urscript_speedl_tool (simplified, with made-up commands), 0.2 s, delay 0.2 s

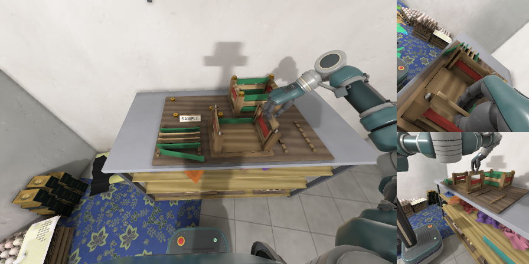R 294 388 396, -5 100 -2, -100 -5 -3, 3, tips 15 37 124, 23 55 125, 6 55 125, -10 42 56, -22 42 51. Base. Camera 1359, -2 77 63, 100 2 0

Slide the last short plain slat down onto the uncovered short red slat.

speedl(in_tool([-0.002, 0.001, -0.002, -0.02, 0.02, 0.00]), a=5)
rq_move(255)
set_thumb([0.000, 0.000, 0.000])
set_index([0.000, 0.000, 0.000])
set_middle([0.000, 0.000, 0.000])
set_ring([0.000, 0.000, 0.000])
set_little([0.000, 0.000, 0.000])
set_base([0.000, 0.000, 0.00])
